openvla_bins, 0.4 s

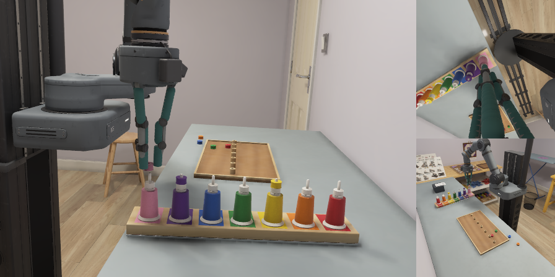R -108 38 705, -5 98 21, -98 0 -21, 18. Base. Camera 335, 5 -97 -22

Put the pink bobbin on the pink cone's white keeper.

129 143 131 128 128 128 26 128 128 128
